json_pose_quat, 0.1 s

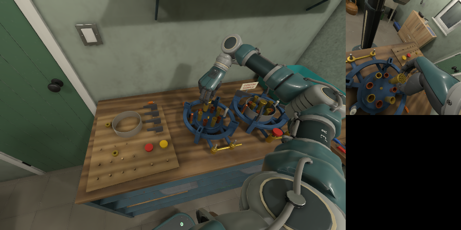R 438 -389 191, 1 1 -100, -26 97 1, 24, tips 15 26 124, 24 65 125, 6 65 125, -10 43 56, -22 42 51. Base. Head -28 48. Camera 122 -43 582, 59 -31 -75, -47 -88 0
{"arm": {"position": [0.438, -0.389, 0.191], "rotation": [0.006, -0.129, 0.992, 0.004], "gripper": 0.024, "thumb": [0.015, 0.026, 0.124], "index": [0.024, 0.065, 0.125], "middle": [0.006, 0.065, 0.125], "ring": [-0.010, 0.043, 0.056], "little": [-0.022, 0.042, 0.051]}, "base": [0.000, 0.000, 0.000], "head": [-0.488, 0.838]}

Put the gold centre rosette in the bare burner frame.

{"arm": {"position": [0.433, -0.415, 0.173], "rotation": [-0.002, -0.174, 0.985, 0.003], "gripper": 0.009, "thumb": [0.018, 0.054, 0.115], "index": [0.022, 0.051, 0.121], "middle": [0.006, 0.053, 0.120], "little": [-0.021, 0.041, 0.051]}}
